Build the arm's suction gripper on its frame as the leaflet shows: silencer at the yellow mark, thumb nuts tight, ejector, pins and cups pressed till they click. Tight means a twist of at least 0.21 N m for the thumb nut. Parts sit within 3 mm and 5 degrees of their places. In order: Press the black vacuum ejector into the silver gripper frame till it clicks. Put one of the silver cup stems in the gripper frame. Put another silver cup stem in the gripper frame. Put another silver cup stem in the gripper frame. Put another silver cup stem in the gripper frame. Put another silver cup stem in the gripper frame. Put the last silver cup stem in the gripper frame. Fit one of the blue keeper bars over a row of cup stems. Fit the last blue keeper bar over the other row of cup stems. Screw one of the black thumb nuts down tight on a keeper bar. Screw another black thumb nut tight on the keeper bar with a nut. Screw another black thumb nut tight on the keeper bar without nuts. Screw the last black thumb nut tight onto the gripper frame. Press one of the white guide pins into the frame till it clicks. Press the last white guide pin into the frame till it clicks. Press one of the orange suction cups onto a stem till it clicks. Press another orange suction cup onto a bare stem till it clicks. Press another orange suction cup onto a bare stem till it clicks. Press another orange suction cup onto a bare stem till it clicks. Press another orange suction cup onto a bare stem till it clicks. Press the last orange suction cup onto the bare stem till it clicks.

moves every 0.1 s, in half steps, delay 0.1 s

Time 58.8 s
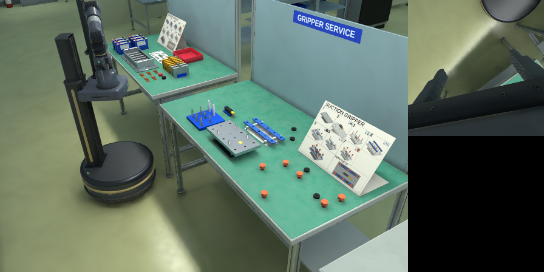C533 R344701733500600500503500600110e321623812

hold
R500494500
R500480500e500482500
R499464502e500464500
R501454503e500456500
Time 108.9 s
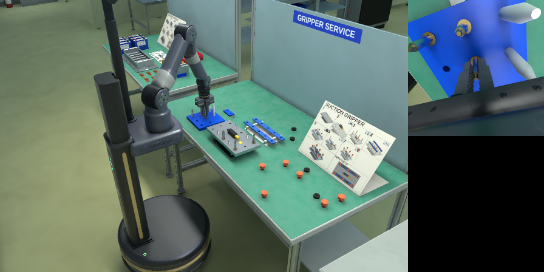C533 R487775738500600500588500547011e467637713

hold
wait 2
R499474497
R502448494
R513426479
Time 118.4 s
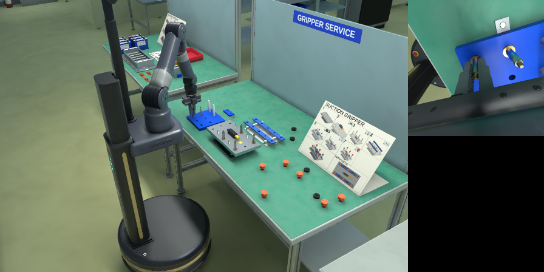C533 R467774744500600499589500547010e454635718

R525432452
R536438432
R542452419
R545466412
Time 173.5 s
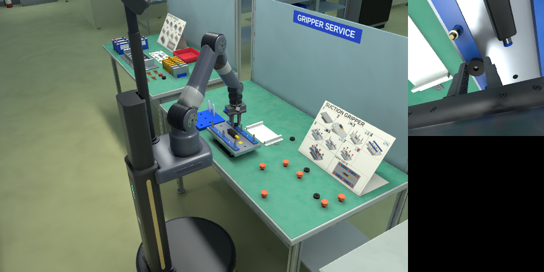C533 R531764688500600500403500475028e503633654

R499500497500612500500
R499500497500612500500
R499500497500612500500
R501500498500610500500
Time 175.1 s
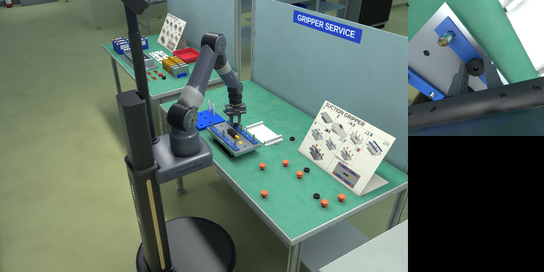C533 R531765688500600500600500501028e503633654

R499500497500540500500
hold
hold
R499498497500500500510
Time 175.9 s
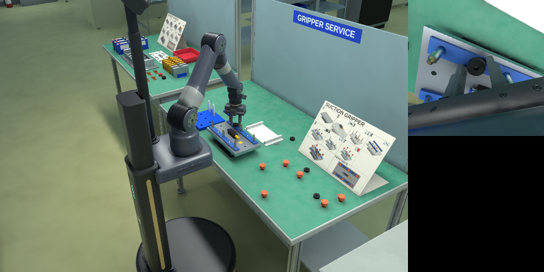C533 R530765688500600500593500463037e503633654

R501500498502454501500
R501498498500412500500
R500498500500392500500
R498498499500390500500
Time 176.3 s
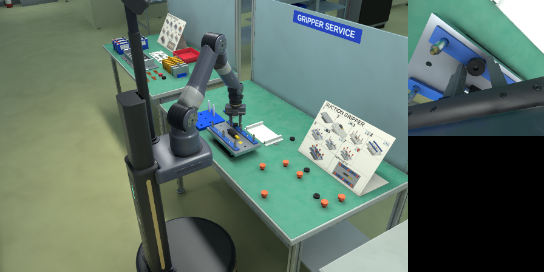C533 R531765688500600500600500497037e503633654

R499500497500388500500
R499498497500390500500
R501498498500390500500
R501498498500390500500
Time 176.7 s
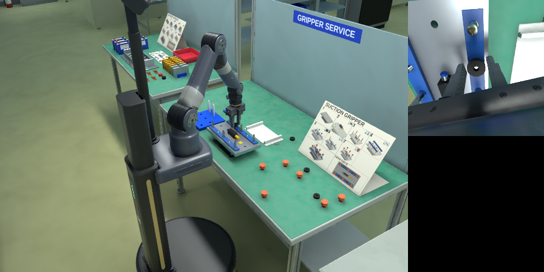C533 R531765688500600500576500565037e503633655

R501500498500388500500
R499500497502388501500
R499498497500390500500
R501498498500388500500
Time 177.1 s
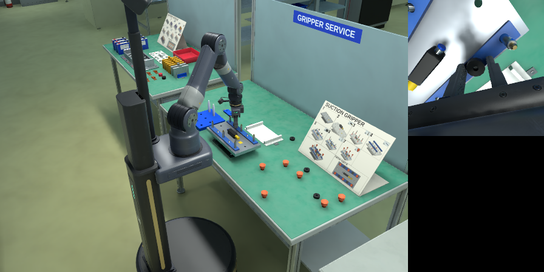C533 R531765688500600500502500600037e503633654

R501498498500390500500
R499500497500388500500
R499500497500388500500
R499498497500388500500
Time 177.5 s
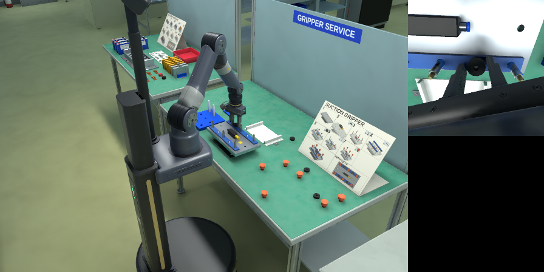C533 R531765688500600500420500560037e503633654

R501498498500388500500
R501498498500388500500
R499500497500390500500
R499498497500388500500
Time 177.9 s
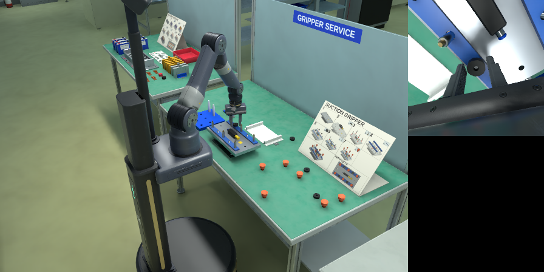C533 R531765688500600500402500480037e503633654

R498498499500390500500
R500498500500388500500
R501500498500386500500
R501500498500390500500
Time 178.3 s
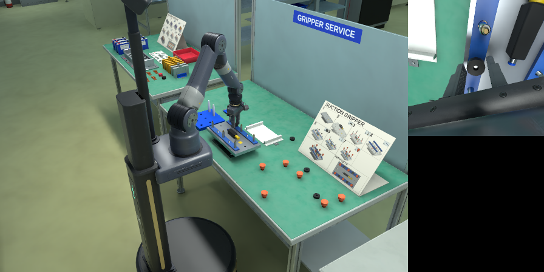C533 R531764688500600500451500413037e503633655

R499498497502388501500
R499498497502396501500
R499498497501434498500
hold
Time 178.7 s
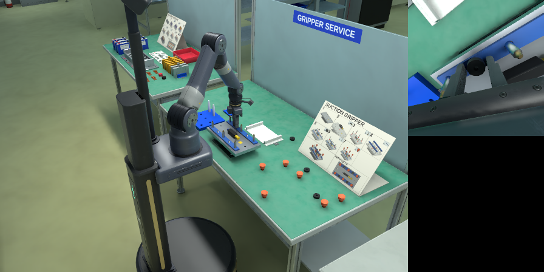C533 R531765688500600500530500405037e503633654

R501500498500496500500
hold
hold
R499498497500502500463
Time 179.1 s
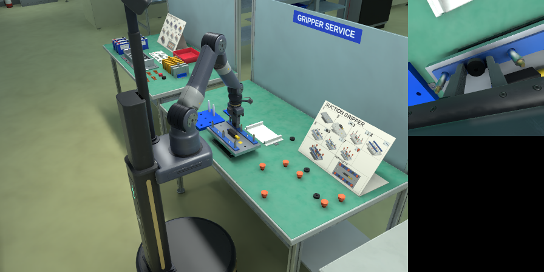C533 R531765688500600500540500408037e503633655

hold
hold
hold
R499498497500508500500
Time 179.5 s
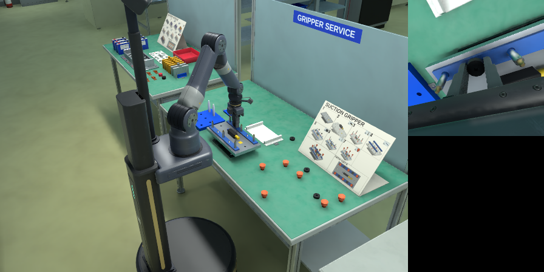C533 R531765688500600500539500408028e503633654

R499498497500546500500
R499498497500588500500
R499498497500608500500
R499498497500610500500
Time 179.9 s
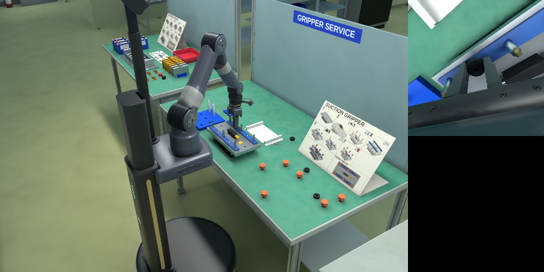C533 R531765688500600500505500400028e503633655

R499498497500610500500
R499498497500612500500
R499498497500612500500
R499498497500612500500
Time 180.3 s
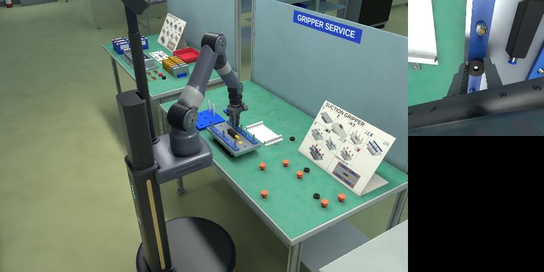C533 R531765688500600500437500422028e503633655

R499498497500614500500
R499498497500610500500
R499498497500612500500
R499498497500612500500
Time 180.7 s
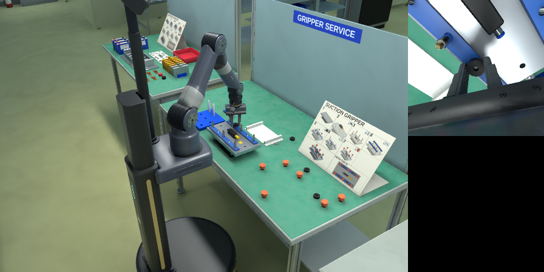C533 R531765688500600500400500506028e503633654

R499498497500612500500
R499498497500612500500
R499498497500612500500
R499498497500614500500
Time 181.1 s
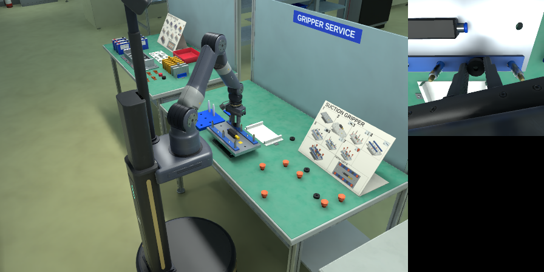C533 R531765688500600500438500578028e503633654

R499498497500610500500
R499498497500610500500
R499498497500612500500
R499498497500610500500
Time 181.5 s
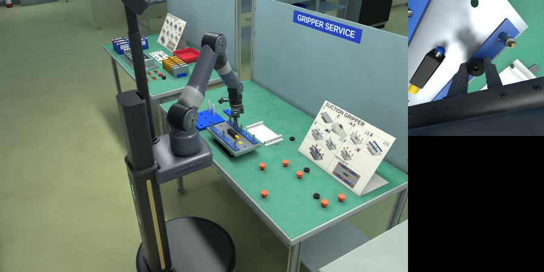C533 R531765688500600500519500598028e503633654

R499498497500612500500
R499498497500610500500
R499498497500612500500
R499498497500610500500
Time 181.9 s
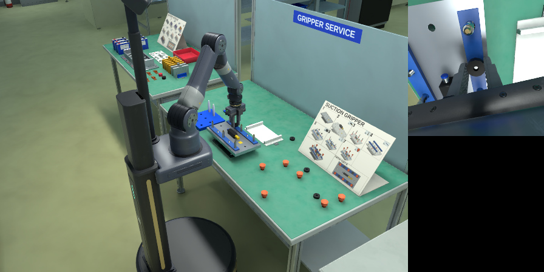C533 R531765688500600500586500551028e503633655

R499498497500612500500
R499498497500604500500
R499498497500564500500
R499498497500524500500
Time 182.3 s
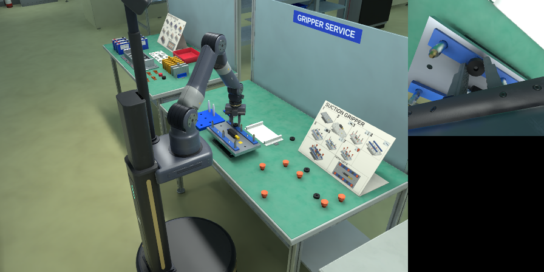C533 R531765688500600500596500473028e503633655

hold
hold
R499498497500500500510
R499498497500500500509
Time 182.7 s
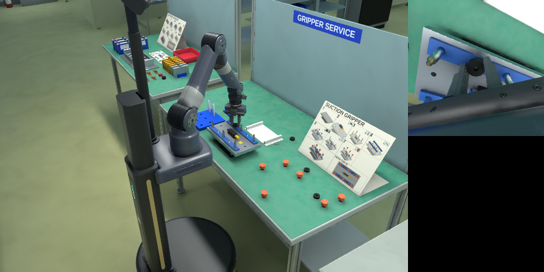C533 R531765688500600500593500463028e503633655

hold
hold
R501498498500492500500
R501498498500454500500
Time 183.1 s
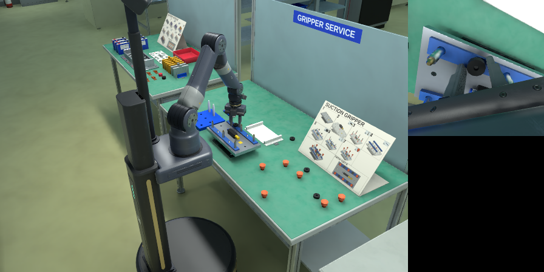C533 R531765688500600500593500463037e503633655

R501500498500412500500
R499500497500394500500
R498498499500390500500
R500498500502388501500
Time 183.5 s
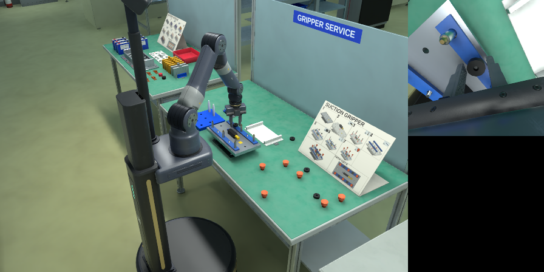C533 R531765688500600500596500527037e503633655

R501498498500388500500
R499498496500390500500
R499498497500388500500
R501500498500388500500
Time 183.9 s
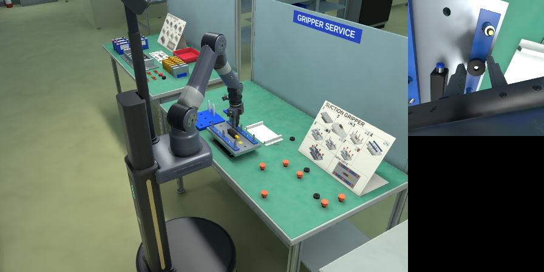C533 R531765688500600500543500590037e503633655

R500500500500390500500
R499498497500390500500
R499498497500390500500
R501498498500388500500
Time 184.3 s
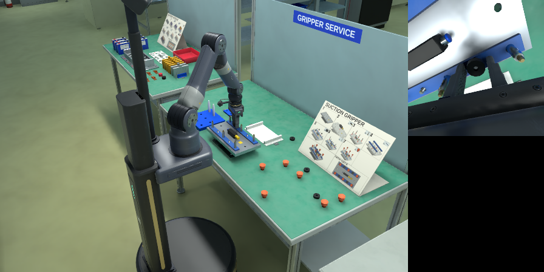C533 R531765688500600500462500592037e503633655

R501500498500388500500
R499500497500390500500
R499498497500388500500
R499498497500388500500
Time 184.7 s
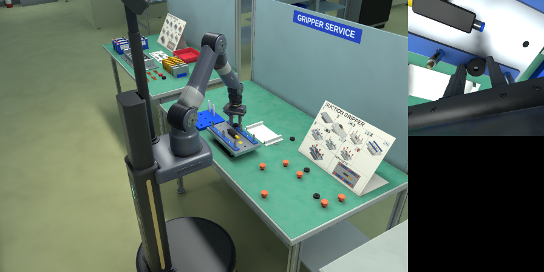C533 R531765688500600500405500532037e503633655

R501498498500388500500
R501500498500388500500
R499500497500388500500
R499498497500390500500
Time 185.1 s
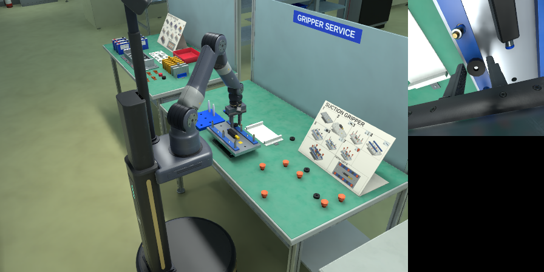C533 R531765688500600500409500459037e503633655

R498498499501388498500
R500498500501388498500
R501498498500388500500
R501498498500390500500
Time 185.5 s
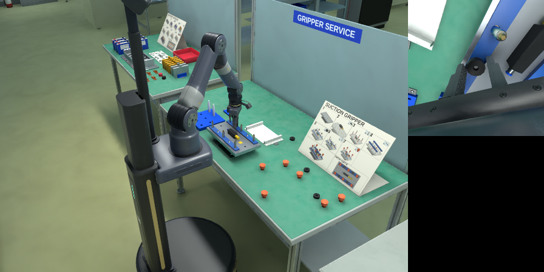C533 R531765688500600500480500402037e503633655

R499500497500396500500
R499500497500434500500
hold
hold
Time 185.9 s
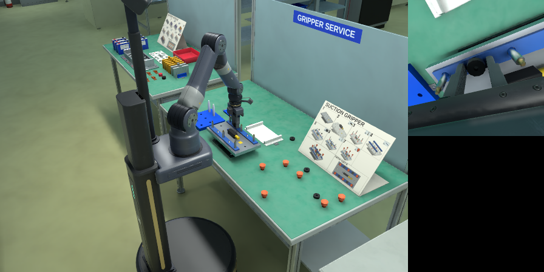C533 R531765688500600500538500407037e503633655

hold
R499498497500500500463
hold
hold
hold
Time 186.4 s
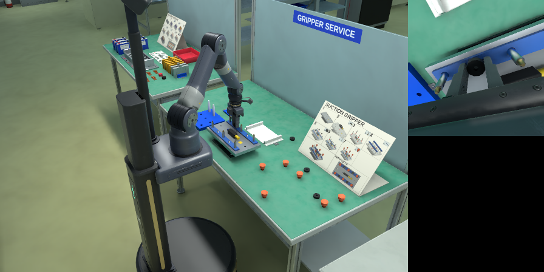C533 R531765688500600500539500408029e503633655

hold
hold
R501498498500524500500
R501498498500568500500
R501498498500598500500
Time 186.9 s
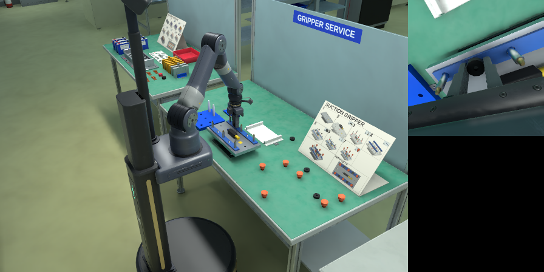C533 R531765688500600500532500405028e503633655

R501498498500608500500
R501498498500610500500
R501498498500608500500
R501498498500606500500
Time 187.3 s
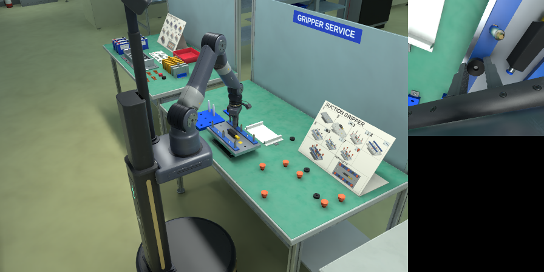C533 R531765688500600500456500410028e503633655

R501498498500610500500
R499498497500608500500
R499498497500610500500
R499498497500608500500
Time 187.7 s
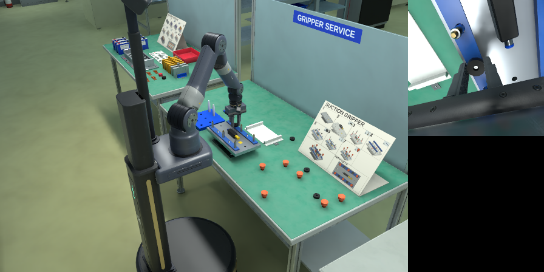C533 R531765688500600500408500461028e503633655

R499498497500606500500
R499498497500610500500
R499498497500610500500
R499498497500610500500
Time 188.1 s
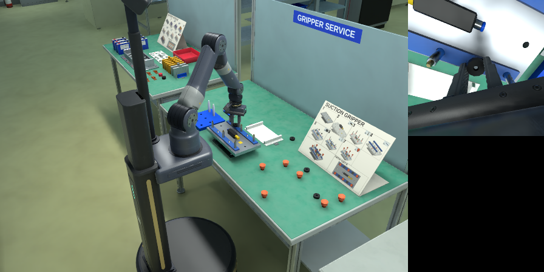C533 R531765688500600500413500550028e503633655

R499498497500608500500
R499498497500606500500
R499498497500608500500
R499498497500610500500
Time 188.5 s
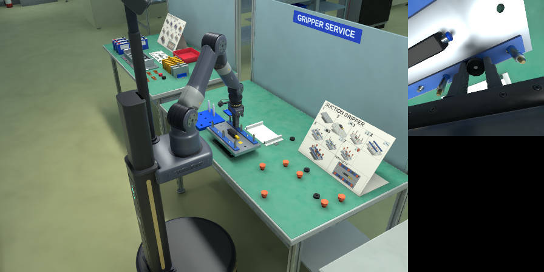C533 R531765688500600500467500595028e503633655

R499498497500610500500
R499498497500610500500
R499498497500612500500
R498498499500586500500
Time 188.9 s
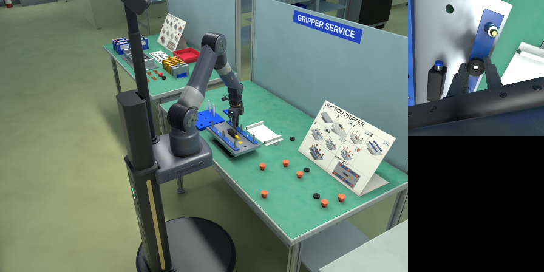C533 R531765688500600500547500588028e503633655

R498498499500542500500
hold
hold
hold
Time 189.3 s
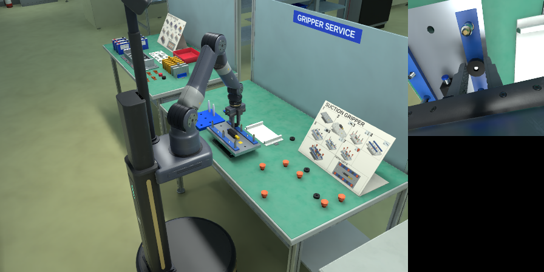C533 R531765688500600500582500557028e503633655

hold
R501498496
hold
hold
R501498496500502500516
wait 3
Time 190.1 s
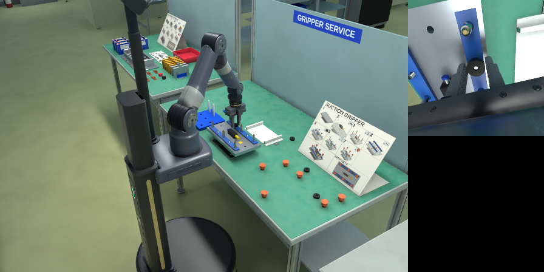C533 R531765688500600500582500557032e503633655

hold
hold
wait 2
R503466492500498500500
R512432485500492500500
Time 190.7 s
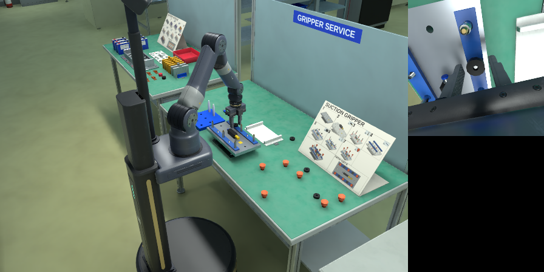C533 R531764688500600500583500556044e503633655

R528420467502478501500
R545426450500462500500
R561444434500450500500
R570468427500446500500
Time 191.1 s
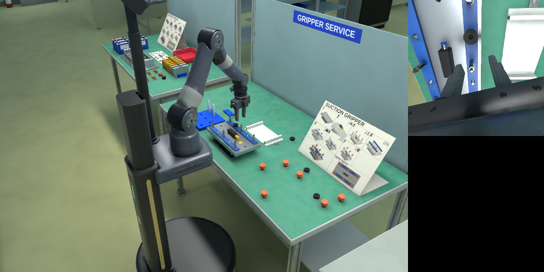C533 R539748680500600500569500573044e500624643

R575488422500442500500
R576498420498440499500
R576508420498440499500
R573514422498440499500
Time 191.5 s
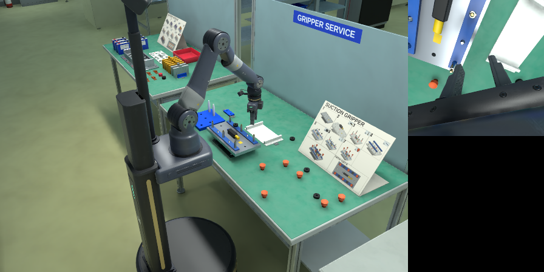C533 R553746665500600501536500593044e506623634

R573520422500440500500
R573522422500440500500
R576526420499440497500
R575528424499440497500
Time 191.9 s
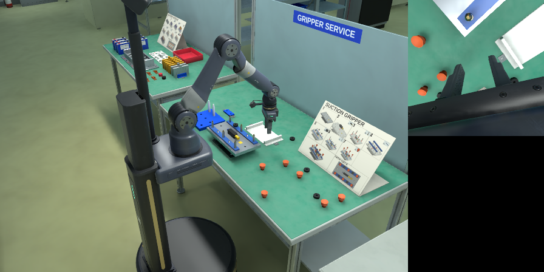C533 R571750645499600500486499599044e517628627

R573530424500440500500
R572530425500442500500
R573532422499442497500
R573532424499442497500
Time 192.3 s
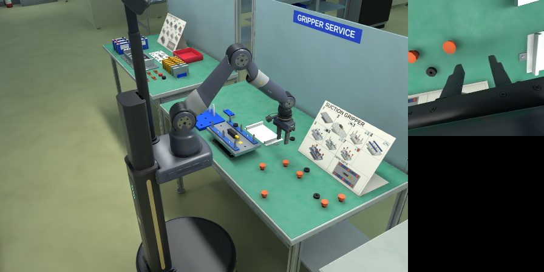C533 R588757628499600500444499583044e529636619

R570534427501442498500
R572538427501442498500
R569544429498444499500
R563546435498450499500
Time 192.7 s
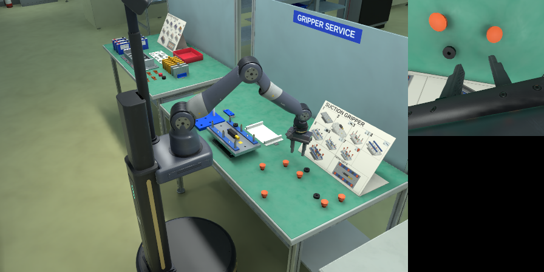C533 R604765612499600501415499552044e540648610

R547548450501462498500
R525542471501478498500
R510532489499490497500
R503518499
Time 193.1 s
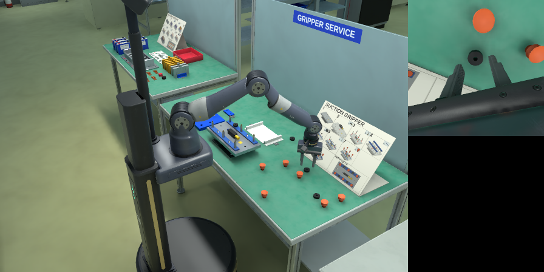C533 R612776602499600500405499530044e547662604

hold
R498500499
R498498499500500500500
hold
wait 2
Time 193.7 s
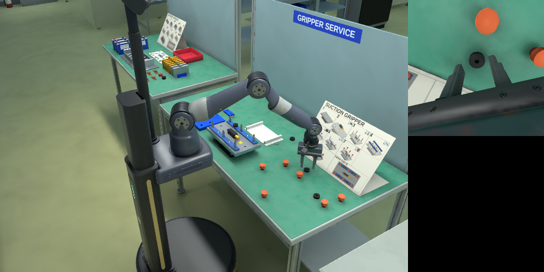C533 R613777602500600500404500529044e548663604

hold
R497498501
R497498503
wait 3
R496522499
